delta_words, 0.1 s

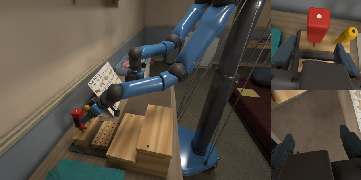R -1 443 737, 0 100 1, -90 0 43, 94. L -242 470 527, -70 70 14, 23 4 97, 80. Base. Camera 681, 0 52 85, 100 0 0

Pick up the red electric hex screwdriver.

R right 0 L left 32 away 7 tipaway 3 ccw 3 tipleft 3 B500500500
